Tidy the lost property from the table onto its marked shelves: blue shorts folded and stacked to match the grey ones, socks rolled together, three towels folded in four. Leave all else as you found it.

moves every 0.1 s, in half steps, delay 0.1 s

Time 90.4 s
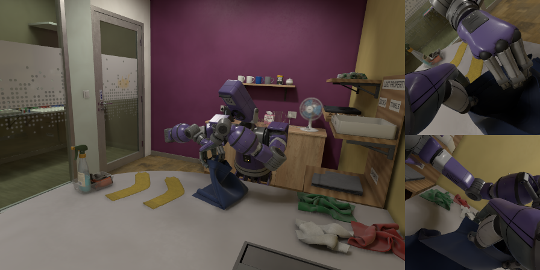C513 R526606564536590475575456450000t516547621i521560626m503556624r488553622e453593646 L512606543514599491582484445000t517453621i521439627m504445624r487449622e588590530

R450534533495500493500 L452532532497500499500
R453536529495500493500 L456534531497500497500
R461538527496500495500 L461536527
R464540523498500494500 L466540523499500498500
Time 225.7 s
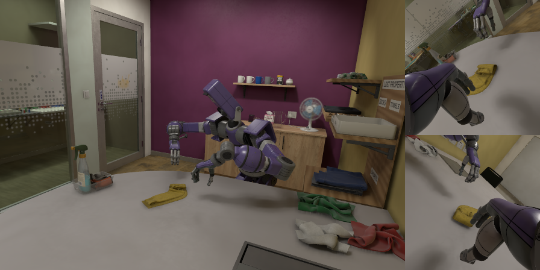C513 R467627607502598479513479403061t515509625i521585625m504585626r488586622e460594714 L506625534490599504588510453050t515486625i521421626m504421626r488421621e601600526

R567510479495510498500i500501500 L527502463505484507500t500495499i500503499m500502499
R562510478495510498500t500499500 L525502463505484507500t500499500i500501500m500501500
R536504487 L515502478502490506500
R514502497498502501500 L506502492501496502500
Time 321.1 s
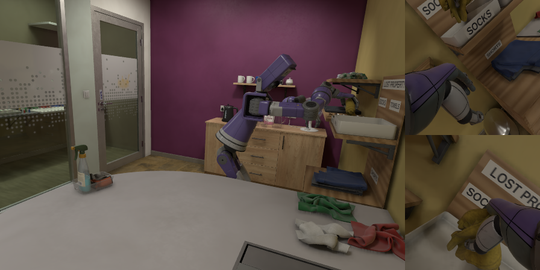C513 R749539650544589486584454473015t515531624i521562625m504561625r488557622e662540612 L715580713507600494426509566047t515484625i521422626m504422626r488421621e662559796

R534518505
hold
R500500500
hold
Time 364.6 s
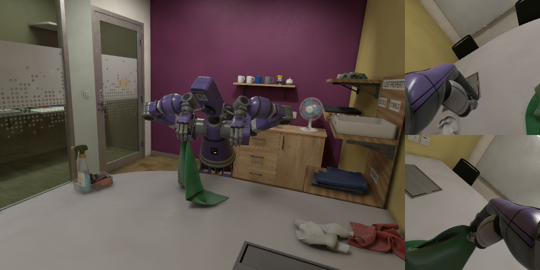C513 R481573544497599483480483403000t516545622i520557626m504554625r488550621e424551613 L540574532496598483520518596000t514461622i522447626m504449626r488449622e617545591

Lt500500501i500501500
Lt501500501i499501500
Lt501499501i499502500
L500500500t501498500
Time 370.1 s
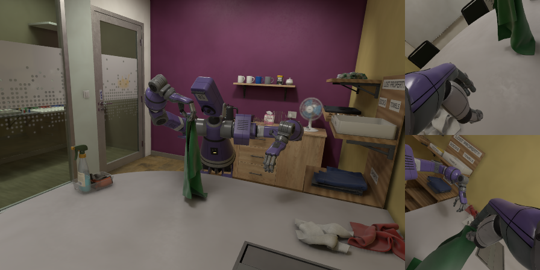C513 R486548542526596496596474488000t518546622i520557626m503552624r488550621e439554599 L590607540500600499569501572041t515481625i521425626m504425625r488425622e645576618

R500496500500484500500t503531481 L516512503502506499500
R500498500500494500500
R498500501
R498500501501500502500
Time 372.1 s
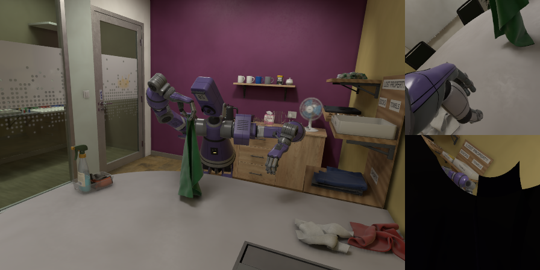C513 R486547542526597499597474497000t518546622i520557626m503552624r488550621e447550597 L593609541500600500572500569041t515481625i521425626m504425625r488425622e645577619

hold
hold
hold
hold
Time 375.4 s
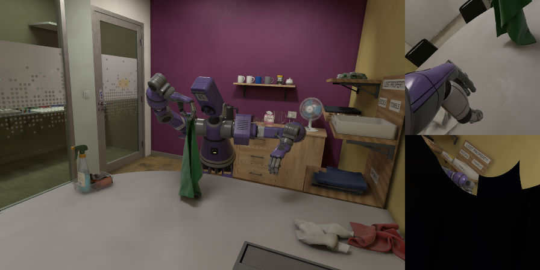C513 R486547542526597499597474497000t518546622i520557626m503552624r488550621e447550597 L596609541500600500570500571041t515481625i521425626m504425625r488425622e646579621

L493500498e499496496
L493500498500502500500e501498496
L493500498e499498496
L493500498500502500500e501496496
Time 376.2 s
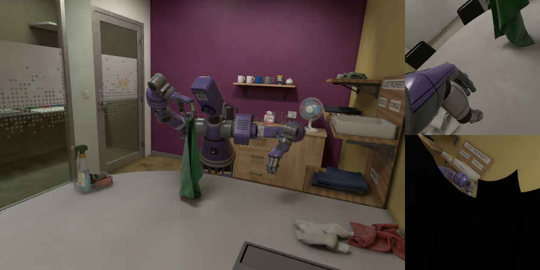C513 R486547542526597499597474497000t518546622i520557626m503552624r488550621e447550597 L593609541500600500572500570041t515481625i521425626m504425625r488425622e645577620

Le497498499
Le497498499
Le498498501
Le498498501
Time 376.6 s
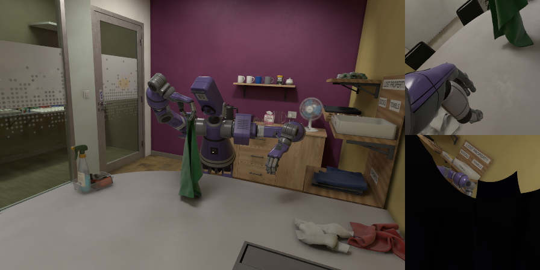C513 R486547542526597499597474497000t518546622i520557626m503552624r488550621e446550597 L593609541500600500572500569041t515481625i521425626m504425625r488425622e645577619

Le498500501
L500500500e497500499
Le497500499
hold
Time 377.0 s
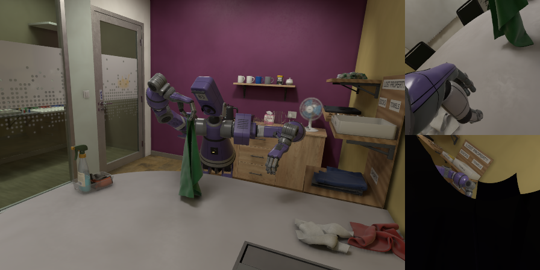C513 R486547542526597499597474497000t518546622i520557626m503552624r488550621e446550597 L593609541500600500572500569041t515481625i521425626m504425625r488425622e645577619

L500500500
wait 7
Le502502499
Le502502499
Le502502499
hold
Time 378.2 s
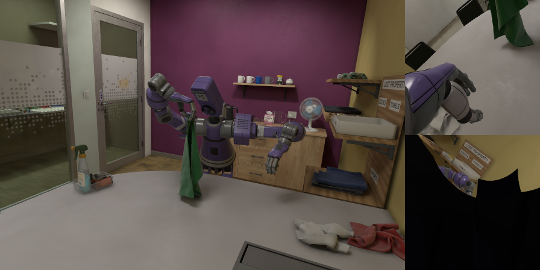C513 R486547542526597499597474497000t518546622i520557626m503552624r488550621e447550597 L593609541500600500572500569041t515481625i521425626m504425625r488425622e645577619

hold
hold
L503514514491494505500
L504526528484488510500
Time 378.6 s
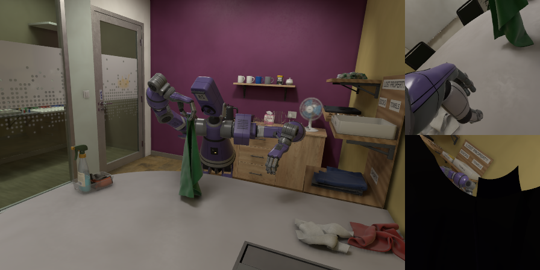C513 R486547542526597499597474497000t518546622i520557626m503552624r488550621e447550597 L593609541499600499572501569041t515481625i521425626m504425625r488425622e645577619

L504532537481486513500
L504532537481484513500
L506532534482484515500
L506532534482486515500
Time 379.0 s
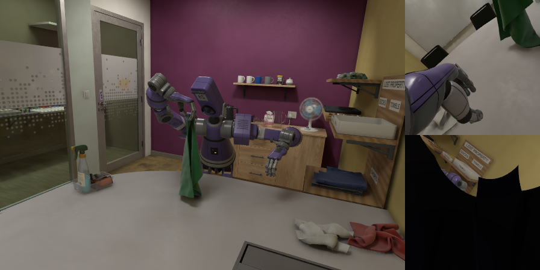C513 R486547542526597499597474497000t518546622i520557626m503552624r488550621e447550597 L594616548491599485563517576041t515481625i521425626m504425625r488425622e648588633

L504532535481486513500
L504532535481486513500
L504532535484486514500
L504534535484486514500e476538581
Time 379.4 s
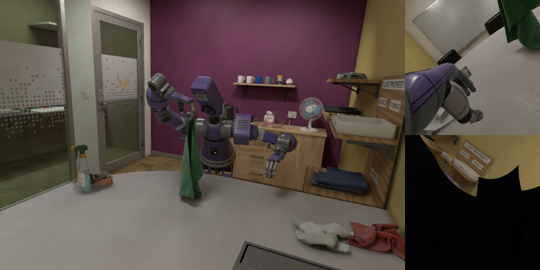C513 R486547542526597499597474497000t518546622i520557626m503552624r488550621e447550597 L594622554483594471552534578041t515481625i521425626m504425625r488425622e647599650

L504534535481486513500e468538583
L502530529483488512500
L491522510487500511500
L479514484492514507500
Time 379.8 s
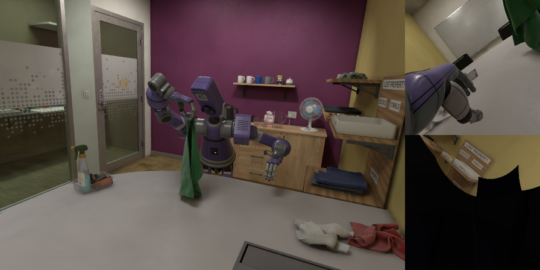C513 R486547542526597499597474497000t518546622i520557626m503552624r488550621e447550597 L594629561477588457541548577041t515481625i521425626m504425625r488425622e640608667

L474512473496522506500
L473512471496524506500
L473510471496524506500
L471510472493524505500
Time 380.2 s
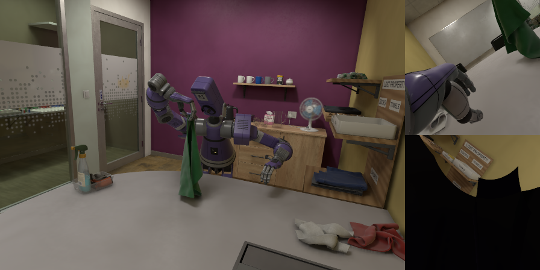C513 R486547542526597499597474497000t518546622i520557626m503552624r488550621e447550597 L588631555467585458550553568041t515481625i521425626m504425625r488425622e642609661

L471510472493522505500
L474510473496522506500
L474510473496524506500
L473510471496522506500
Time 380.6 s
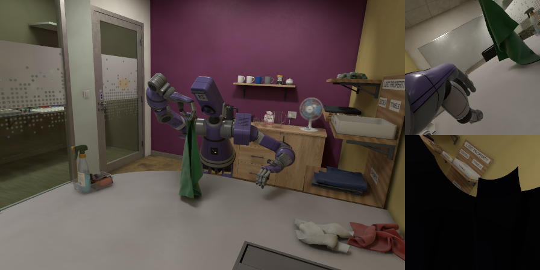C513 R486547542526597499597474497000t518546622i520557626m503552624r488550621e447550597 L582633549457582462559558556041t515481625i521425626m504425625r488425622e642612650

L471510472494522506500
L474512473494522506500e490518446
L473512471494522506500e487518445
L473510471495522504500e482522443
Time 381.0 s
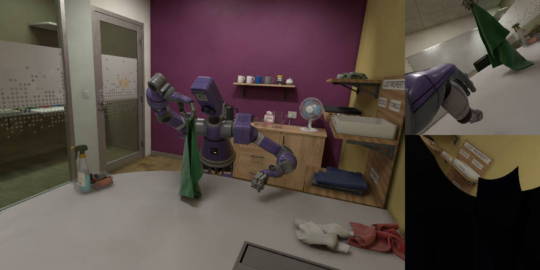C513 R486547542526597499597474497000t518546622i520557626m503552624r488550621e447550597 L575636544447578467565563543041t515481625i521425626m504425625r488425622e640616639

L471510472495524504500e476526443
L474510473496522506500e474524445
L483506483497512503500
L494502494498504501500
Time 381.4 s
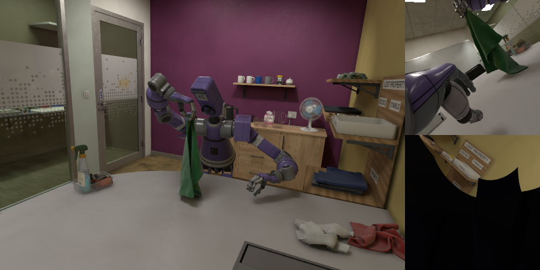C513 R486547542526597499597474497000t518546622i520557626m503552624r488550621e447550597 L569638538439575474568566530041t515481625i521425626m504425625r488425622e636621627

hold
hold
hold
hold
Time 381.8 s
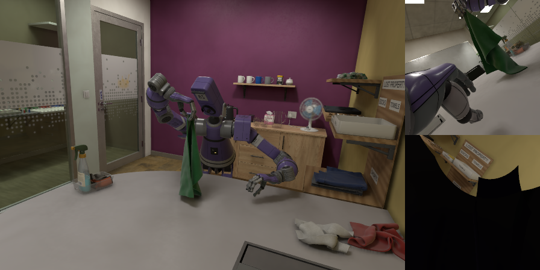C513 R486547542526597499597474497000t518546622i520557626m503552624r488550621e447550597 L569638538439575473569567529041t515481625i521425626m504425625r488425622e635622625

hold
hold
hold
L479492488512498504500i500501500
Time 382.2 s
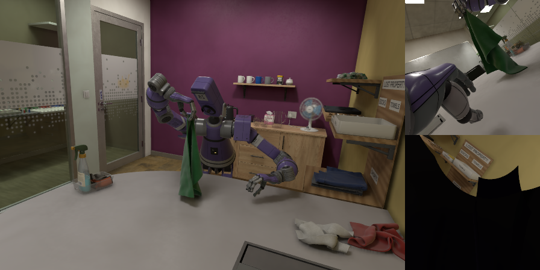C513 R486547542526597499597474497000t518546622i520557626m503552624r488550621e447550597 L569638538439575473569567529041t515481625i521425626m504425625r488425622e635622625

L457484475525498506500t500499500
L448480467530498506500
L451482469530496506500m500501500r500501500
L451482469530496506500
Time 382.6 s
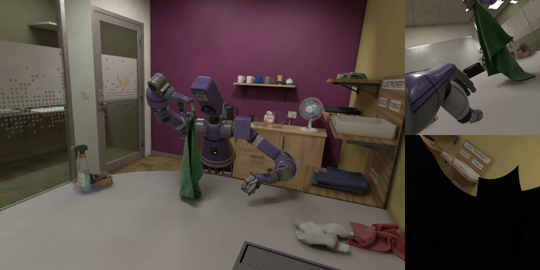C513 R486547542526597499597474497000t518546622i520557626m503552624r488550621e447550597 L560635533436576486566563541040t515481625i521426626m504425625r488425622e633620618

L449482469528496507500i500501500
L449482469527496505500
L449482469529496505500t500499500r500501500
L449482469530496506500m500501500
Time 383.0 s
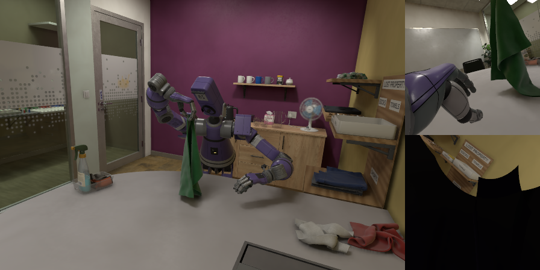C513 R486547542526597499597474497000t518546622i520557626m503552624r488550621e447550597 L549631527434575501562555556039t515480625i521427626m504426625r488426622e628619606

L449484469528496507500i500501500
L449482469528496507500
L451484471528496507500t500499500r500501500
L451484469530496506500m500501500
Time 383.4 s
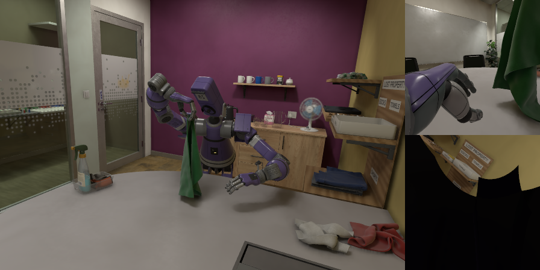C513 R486547542526597499597474497000t518546622i520557626m503552624r488550621e447550597 L538627522430570515558544568037t515480625i521427626m504427625r488426622e620618596

L449484469529496505500i500501500
L449482469527496505500t500499500
L450484471528496507500t500499500r500501500
L449484469530496506500m500501500
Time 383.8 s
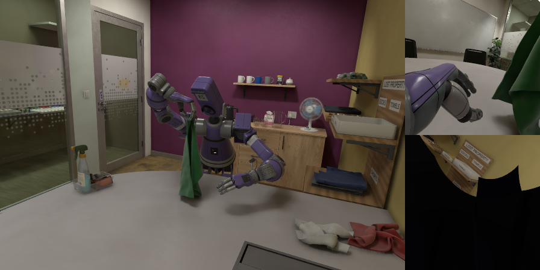C513 R486547542526597499597474497000t518546622i520557626m503552624r488550621e447550597 L527624516427562528555530578035t515479625i521428626m504428625r488427622e610616586

L451486471527496505500t500499500i500501500
L449484469528496507500e449476463
L448488474527498505500t500498500r500501500
L453502493516498503500t500499500m500501500
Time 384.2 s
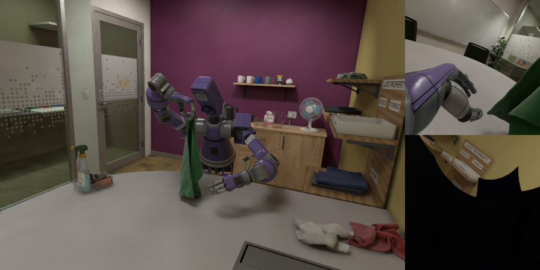C513 R486547542526597499597474497000t518546622i520557626m503552624r488550621e447550597 L516620510423551539552515584034t515478625i521429625m504429625r488428622e598613578

L453520512t500499500i500501500m500501500
L457528522
L455528522
L453530523
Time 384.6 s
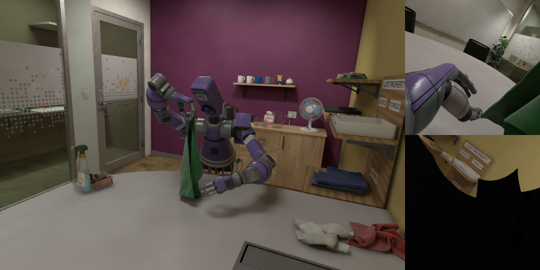C513 R486547542526597499597474497000t518546622i520557626m503552624r488550621e447550597 L506624512423549541552511585032t515477625i521430625m504430625r488429622e593614576

L459528521
L475516513
hold
hold
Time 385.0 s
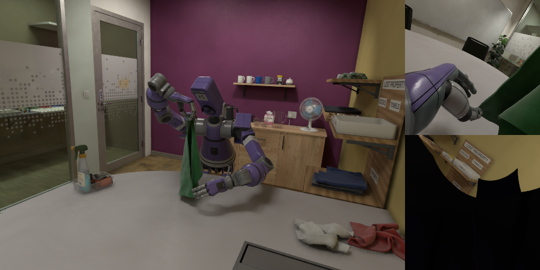C513 R486547542526597499597474497000t518546622i520557626m503552624r488550621e447550597 L498628516423549540552511585032t515477625i521430625m504430625r488429622e590618578

hold
hold
hold
L502500499
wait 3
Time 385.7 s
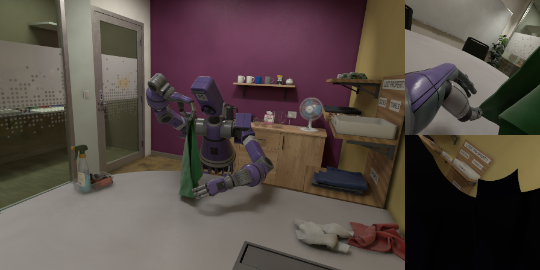C513 R486547542526597499597474497000t518546622i520557626m503552624r488550621e447550597 L499628516423549540552511585032t515477625i521430625m504430625r488429622e590618578

L489506506m500501500r500501500
L481514511t500499500
L476516515
L476516515t500498500i500501500
L474516516t499499500
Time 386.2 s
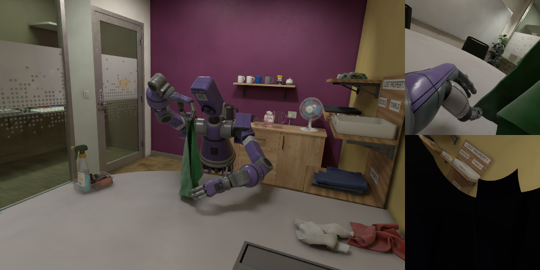C513 R486547542526597499597474497000t518546622i520557626m503552624r488550621e447550597 L496630518423549540551511585031t516476625i521430625m504430625r488430622e589619578

L475516513
L477516512
L479514512e496504499
L486508509
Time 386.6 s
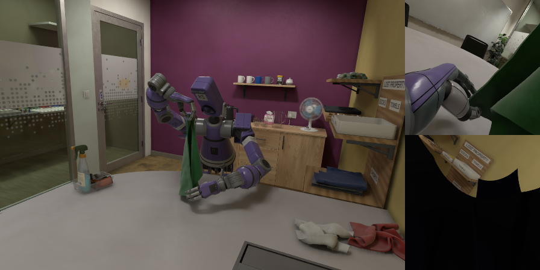C513 R486547542526597499597474497000t518546622i520557626m503552624r488550621e447550597 L490634521423549540552511585029t515475625i521431625m504431625r488430622e587621579

L494502502
hold
L500500500t500498500i500502500m500503500r500503500
Lt501495499m500501500
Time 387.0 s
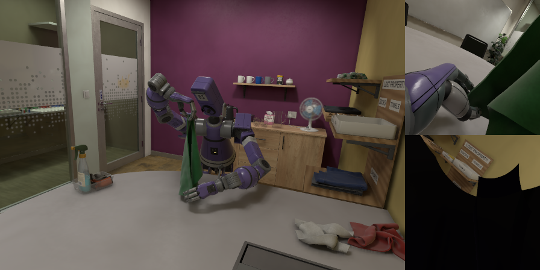C513 R486547542526597499597474497000t518546622i520557626m503552624r488550621e447550597 L488635522423549540552511585029t515475625i521431625m504431625r488430622e587621579

Lt500497500i500502500m500502500r500502500
Lt500497500i500502500r500503500
L501500502t501490497i500506498m500503499
Lt500499500i500501500m500501500
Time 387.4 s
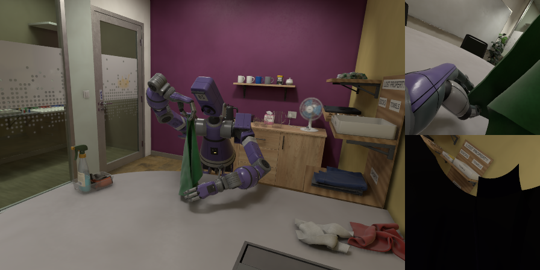C513 R486547542526597499597474497000t518546622i520557626m503552624r488550621e447550597 L488635522423549540552511585023t515471624i521434625m504433625r488434622e587621579

Lt500494498i500504499m500502499r500505500
Lt499505502i500499501m500501501r499500500
Lt500501500m500500501r500503500
Lt501494498i500503499m500502499r500502500
Lt500499500i500501500m500501500r500501500
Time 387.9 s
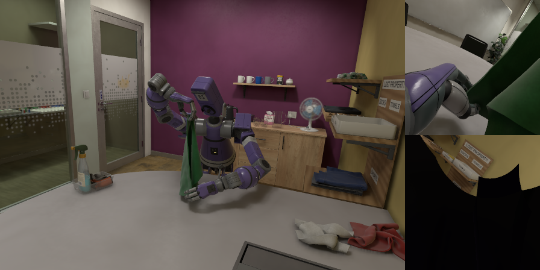C513 R486547542526597499597474497000t518546622i520557626m503552624r488550621e447550597 L489635522423549540552511585018t515469624i521436625m504435625r487437622e587622579

Lt500494499i500504499m500503499r500503500
Lt499504502i500499501m500501501r500501500
Lt500500501i500501500r500503500
Lt501490497i500506498m500503499r500502500
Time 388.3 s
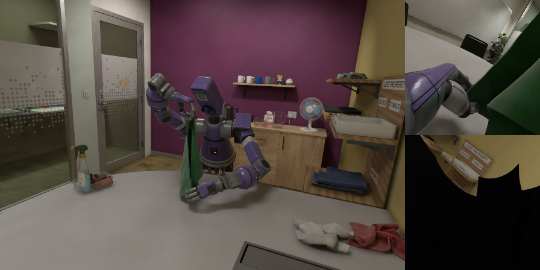C513 R486547542526597499597474497000t518546622i520557626m503552624r488550621e447550597 L489635522423549540552511585011t515464623i521439625m504437625r488440622e587622579

Lt500499500i500500501m500501500r500500499
Lt500494498i500502499m500502499r500502500
Lt501489496i499506498m500504499
Lt502480492i499512496m500507498r500503500
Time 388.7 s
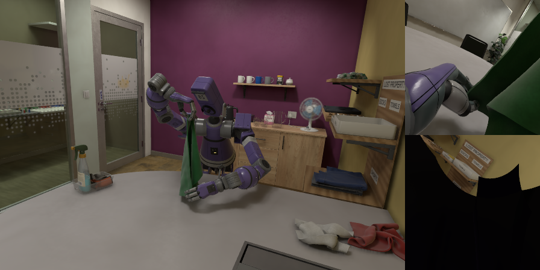C513 R486547542526597499597474497000t518546622i520557626m503552624r488550621e447550597 L489635522423549540552511585007t515461623i521440625m504439625r488441621e587622579

Lt502484493i500510497
Lt503476488i500515494m501507497
L501500502r500501500
Lt504471484i498518492m501508496r500501500
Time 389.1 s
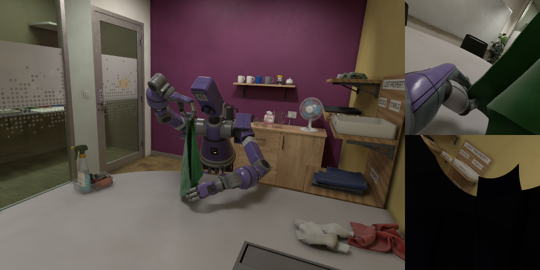C513 R486547542526597499597474497000t518546622i520557626m503552624r488550621e447550597 L489635522423549540552511585000t516458622i521443624m504442624r488444621e587622579

Lt504469482i498520491m500509496r500501500
Lr500501500
Lm500509496
Lt506469482m501509496r500501500
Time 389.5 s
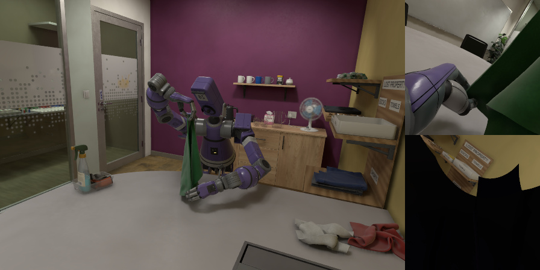C513 R486547542526597499597474497000t518546622i520557626m503552624r488550621e447550597 L489635522423549540552511585000t514457622i516442624m504443624r488445621e587622579

hold
Li503521491
hold
Lm500510496
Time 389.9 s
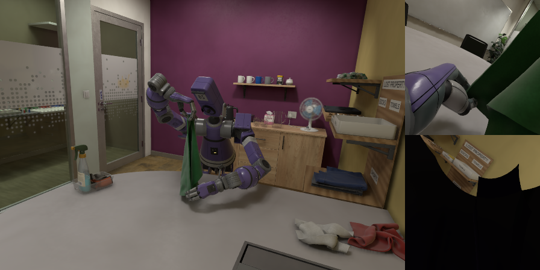C513 R486547542526597499597474497000t518546622i520557626m503552624r488550621e447550597 L489635522423549540552511585000t516457622i519442625m504443624r488446621e587622579

Lt503470483r500501500
Li492520491
Lr500502500
Li492522491m501506498
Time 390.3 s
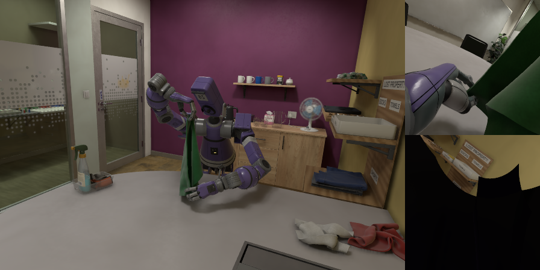C513 R486547542526597499597474497000t518546622i520557626m503552624r488550621e447550597 L489635522423549540552511585000t518453621i527442625m504447622r488447621e587622579

R500500500499500498500 L504500499t504472483i494523490
R493502498497502497500 L524490496498498494500m501507497
R485506499495506493500 L547478494495494487500t504470482i494523489r500501500
R481506500495508491500 L559470492492492484500
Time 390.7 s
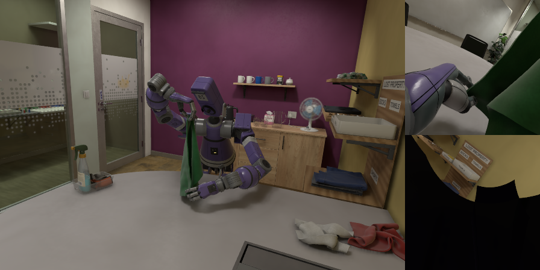C513 R485548542527596498596473497000t518546622i520557626m503552624r488550621e445551597 L491635522423550540551511585000t516453621i526443625m504448623r488448621e589621579

R479506501495508491500 L559472494492492484500
R480506498493508492500 L561472491494494483500i496524489
R480506498493506492500 L559472492494494483500
R480506498495506491500 L561470491491494482500
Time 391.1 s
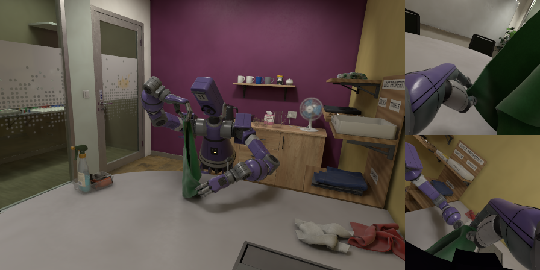C513 R481549541532594492594468493000t518546622i520557626m503552624r488550621e437557600 L503629520428561532547510588000t515453621i523442626m504447623r488449621e600614579

R480506498495508491500 L561476493493494481500e542460506
R475510500493510492500 L551460495493494481500
R470514504491512493500 L539444501491494480500i499525488
R466518506491514493500 L534438505490494478500
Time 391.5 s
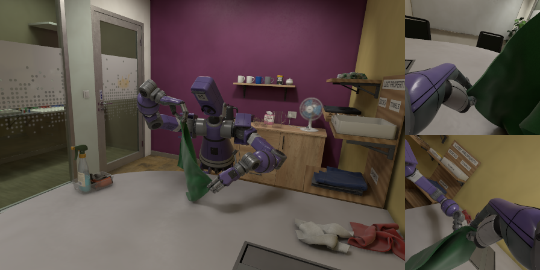C513 R477550541537592486592462489000t518546622i520558626m503552624r488550621e430562603 L516622518435572525544509589000t514452621i521441626m504447623r488449621e609606580

R465518504491514493500 L536438504491494480500
R465518504491514493500 L536436504491494480500
R467516503490512491500 L536438504493494479500
R467516503488512491500e461528539 L536436504492494477500
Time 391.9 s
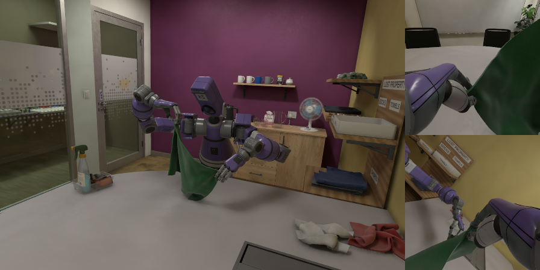C513 R470554542539589475588456482000t518546622i520558626m503552624r488550621e421570609 L524609518446583516541509591000t514452621i521441626m504447623r488449621e614596580

R467516503491512493500e467528537 L533440503492494477500
R467518503491514493500e468530537 L534438505490494478500
R470518504491514493500 L534438505490494478500
R476518504491512493500 L527440503493496481500
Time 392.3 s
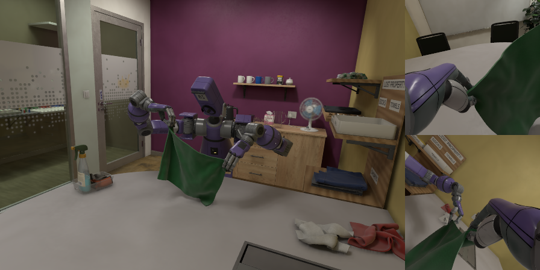C513 R463558542542584465583449478000t518546622i520558626m503552624r488550621e414576617 L532596519460591508537509592000t514452621i521442626m504446623r488449621e615587579

R485518501492510494500 L516442503494498483500
R490518497494508494500 L510442503494498483500e483456489
R493518498494508494500 L510440505494498483500m501509496e487452494
R494518500494510496500 L510442505494500483500
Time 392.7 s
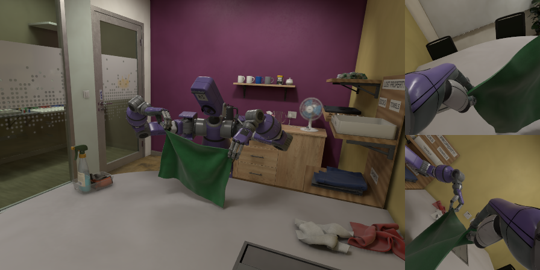C513 R459561542542579456579444474000t518546622i520558626m503552624r488550621e409581623 L537583519472596501536509593000t514452621i521442626m504446623r488449621e613578578

R494518500492510496500 L510440505494500483500
R492518501492508494500 L510444505494498483500
R492518501494508494500 L510444505494498483500
R496512499497506497500 L507462502497500491500
